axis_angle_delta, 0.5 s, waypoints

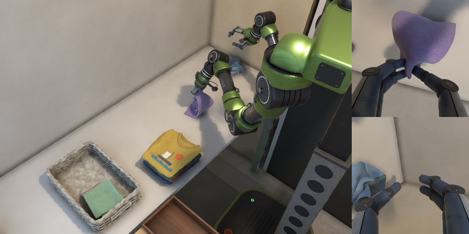R 586 -398 1081, 86 -7 -51, 51 -4 86, 33, tips 0 -26 146, 12 24 147, -12 24 147. L 573 -79 944, 36 -21 -91, 7 98 -20, 6, tips 0 10 142, 12 -15 146, -12 -12 145. Base. Camera -140 978 2050, 44 -54 -72, -77 -64 1

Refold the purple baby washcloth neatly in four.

right position: 0.0 0.0 0.0; gripper: 3.3; thumb: 0.0 0.0 0.0; index: 0.0 0.0 0.0; middle: 0.0 0.0 0.0
left position: -1.5 -3.2 -3.9; rotation: 0.71 0.63 -0.31 7.3; gripper: 0.0; thumb: 0.0 -2.2 -1.3; index: 0.0 2.2 -1.0; middle: 0.0 1.8 -0.9
base: 0.0 0.0 0.0
